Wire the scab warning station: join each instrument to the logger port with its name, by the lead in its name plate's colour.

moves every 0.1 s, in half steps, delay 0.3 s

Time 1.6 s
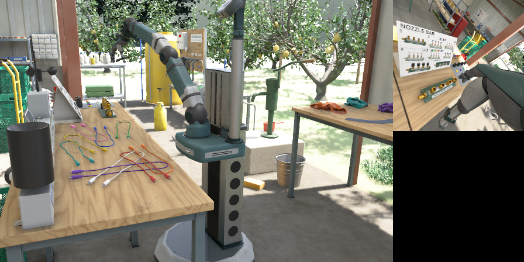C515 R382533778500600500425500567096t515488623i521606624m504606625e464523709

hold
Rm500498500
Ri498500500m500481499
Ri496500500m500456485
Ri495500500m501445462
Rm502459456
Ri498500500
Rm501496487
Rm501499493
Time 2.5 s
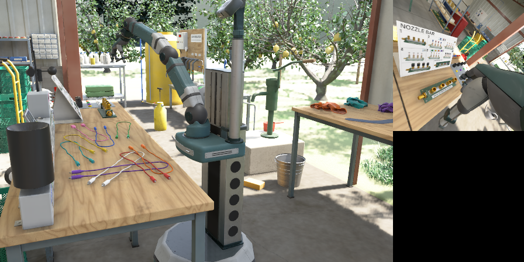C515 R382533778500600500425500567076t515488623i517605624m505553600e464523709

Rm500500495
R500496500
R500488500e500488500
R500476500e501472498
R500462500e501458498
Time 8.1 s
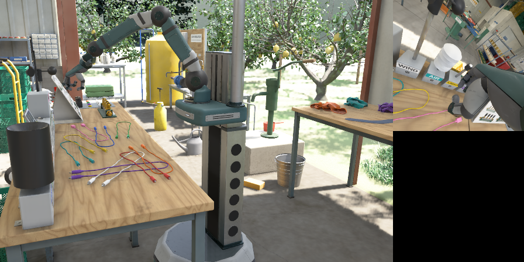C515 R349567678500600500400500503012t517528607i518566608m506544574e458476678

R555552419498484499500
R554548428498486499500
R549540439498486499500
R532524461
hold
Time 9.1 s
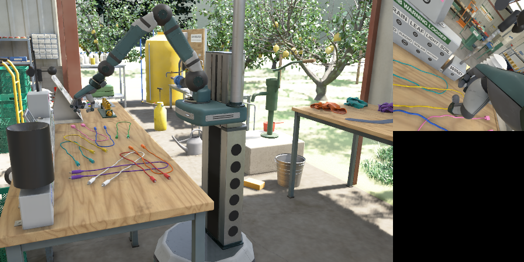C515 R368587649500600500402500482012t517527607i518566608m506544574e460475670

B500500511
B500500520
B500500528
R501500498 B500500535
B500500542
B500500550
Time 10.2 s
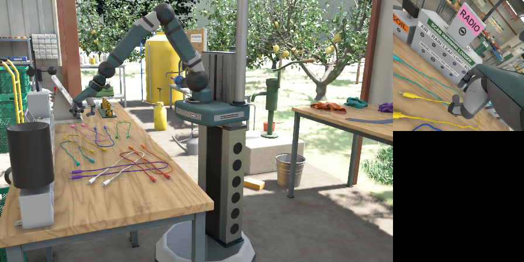C515 R377587622500600500407500464012t517527607i518566608m506544574e464475660

R500500500500498500500 B500500581
B500500584
B500500587
R501500498500500500500 B500500589
B500500589
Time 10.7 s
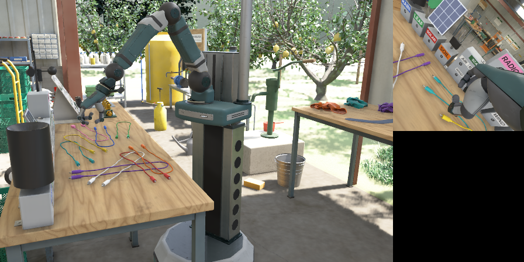C515 R398587589500600500420500441012t517527607i518566608m506544574e472475648

B500500589
B500500588
B500500587
B500500585
B500500582
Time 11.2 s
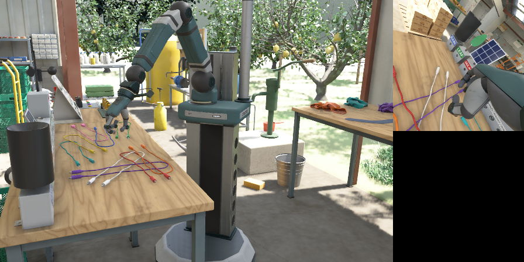C515 R433587558500600500442500418012t517527607i518566608m506544574e485475636

B500500578
B500500573
B500500568
R500500500 B500500562
B500500556
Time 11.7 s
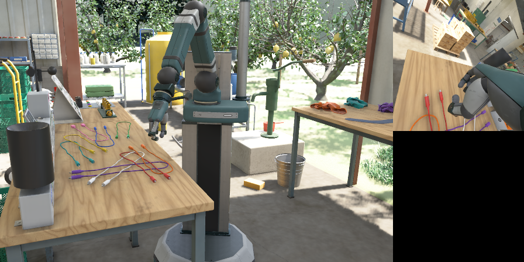C515 R473587540500600500468500405012t517527607i518566608m506544574e500475630

R497500501 B500500550
B500500542
B500500535
B500500527
B500500519
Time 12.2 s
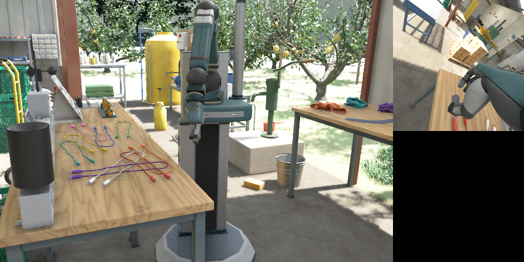C515 R505587534500600500490500401012t517527607i518566608m506544574e512475628

B500500510
R498500499 B498500503
B492500500
B482500499
B472500500
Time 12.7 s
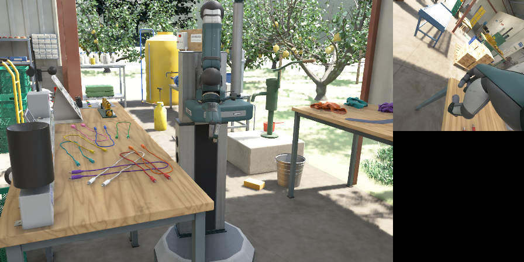C515 R518587534500600500498500400012t517527607i518566608m506544574e516475628

R499496504 B462500500
B453500500
B445500500
B439500500
B433500501
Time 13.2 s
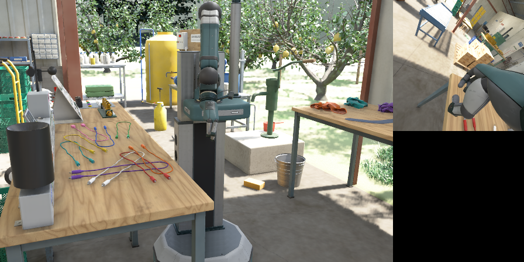C515 R515587544499600500498500400012t517527607i518566608m506544574e514475638

B429500501
B427500501
B427500500
B428500500
B430500500
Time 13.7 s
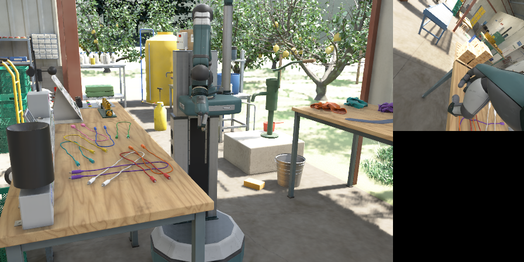C515 R507587575499600500499500400012t517527607i518566608m506544574e505475669

B434500501
B440500501
B446500500
B453500500
B462500500
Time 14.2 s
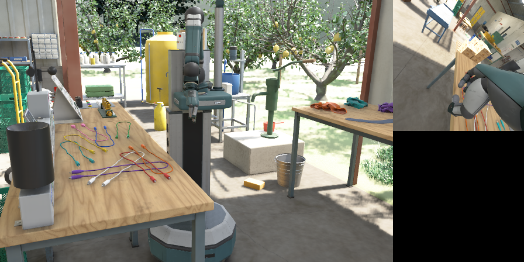C515 R498587610500600500499500400012t517527607i518566608m506544574e496475704

B472500500
B483500500
B492500500
B499500497
B501500490
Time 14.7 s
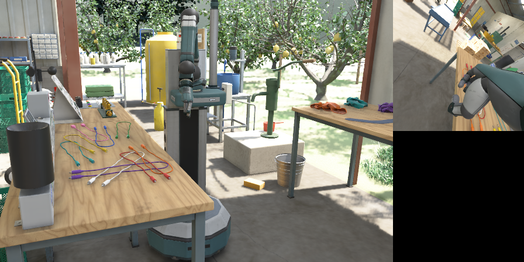C515 R492586631500600500499500400012t517527607i518566608m506544574e490475725

B500500481
B500500473
R497500501 B500500465
B500500458
R498500499500502500500 B500500451
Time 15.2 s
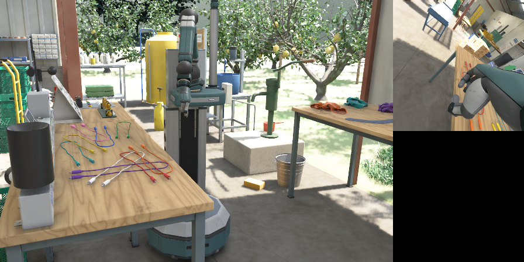C515 R488587633499600500496500400012t517527607i518566608m506544574e488475727

B500500446
R499500502 B500500439
B500500434
B500500428
B500500424
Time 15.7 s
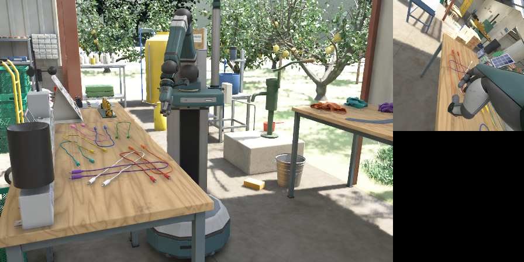C515 R464587634500600500480500402012t517527607i518566608m506544574e480475728

R497500501 B500500420
B500500417
B500500415
B500500412
B500500410
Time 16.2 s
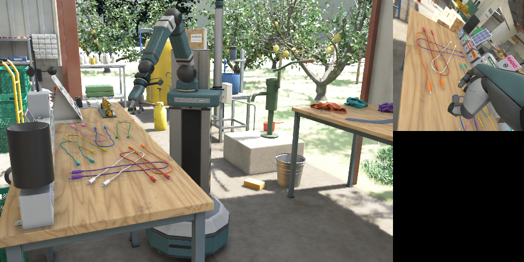C515 R427587645500600500456500410012t517527607i518566608m506544574e466475731

B500500410
B500500411
B500500411
B500500413
B500500416
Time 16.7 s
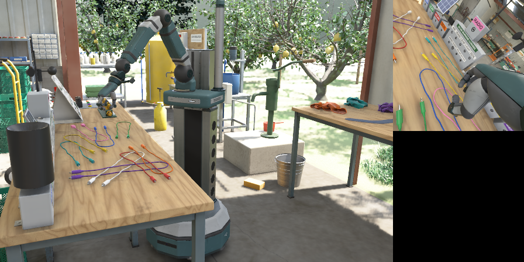C515 R388587670500600500431500428012t517527607i518566608m506544574e451475740

B500500418
B500500421
B500500427
B500500432
B500500437
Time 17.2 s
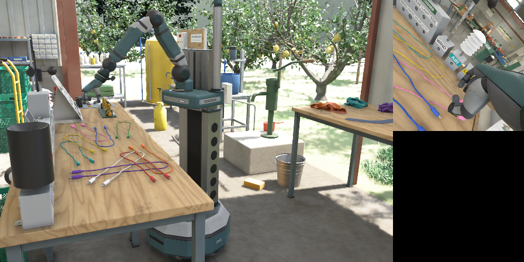C515 R358587705500600500412500452012t517527607i518566608m506544574e440475753

R500500500 B500500442
R501500498500500500500 B500500449
B500500456
B500500463
B500500470
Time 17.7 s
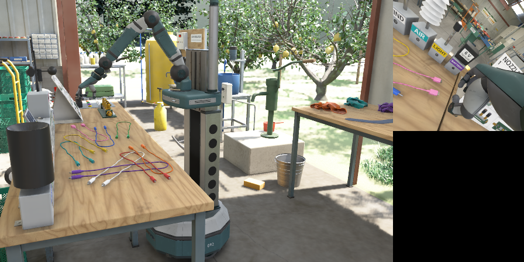C515 R344587737500600500403500475012t517527607i518566608m506544574e434475764

B500500478
B500500486
R499498497
hold
hold
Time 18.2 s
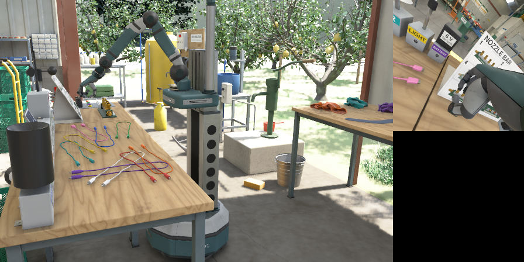C515 R339587755500600500401500487012t517527607i518566608m506544574e432475771

hold
hold
R512504482504488501500t500498500i500502500
R522510462509478504500
R515524440512470503500
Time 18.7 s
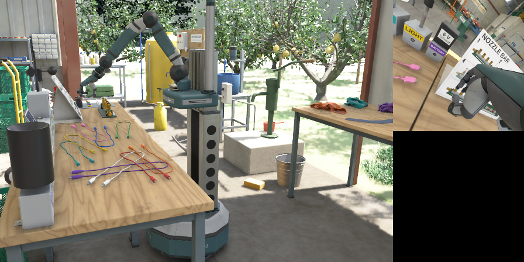C515 R339587756500600500401500488012t517527607i518566608m506544574e432475772

R499540428514466504500
R480554418514464504500
R471560412511466505500
R466560413511470505500
R463560421508474505500
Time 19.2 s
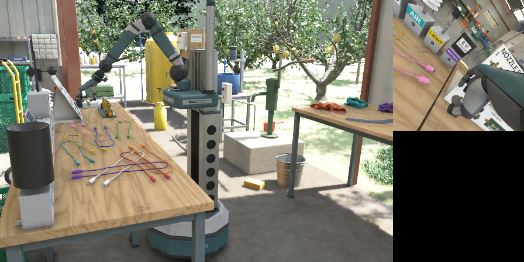C515 R340593744496600509406499466015t517526607i518568608m506544574e430477768

R463554433507480504500
R466548442505484503500
R473538454503488502500
R480528465502492504500
R489516481501496503500
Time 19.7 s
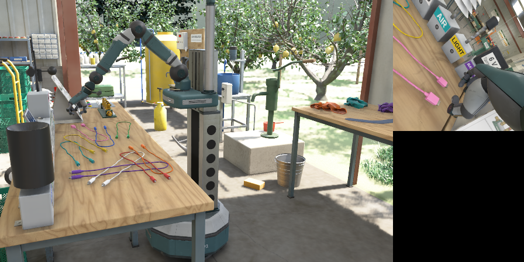C515 R331607726490598516416500445015t517526607i518568608m506544574e416489757

hold
hold
hold
hold
hold
hold
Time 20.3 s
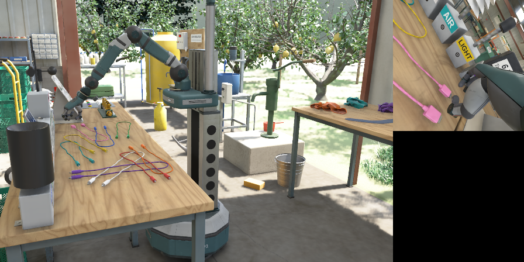C515 R327612720488598517419500441015t517526607i518568608m506544574e411496753

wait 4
R505514492500498500500
R512528482500496500500
R512536482500496500500
R506534487
R503530495
R501522498
R500514500
